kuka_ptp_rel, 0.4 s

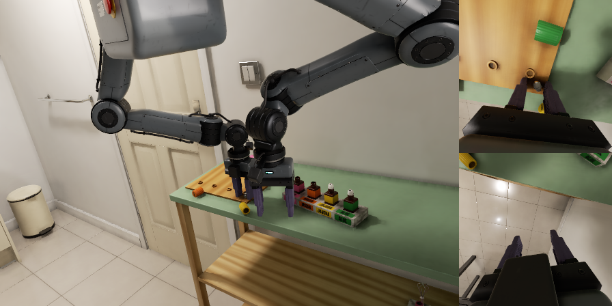R joints 61 23 -124 124 -65 -47 144, 150 -120 123, 0 0 -100, 71 -71 0, 60. L joints -26 12 -22 105 -2 -76 -129, 228 160 24, 0 0 -100, 41 -91 0, 35. Torso joints 657. Base. Camera -231 -683 538, 42 83 -36, 86 -50 -14

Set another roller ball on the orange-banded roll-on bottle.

L: PTP_REL {A1 -1.61, A2 -3.74, A3 4.27, A4 3.96, A5 0.16, A6 -4.95, A7 1.73}
L: GRIP(31.6)
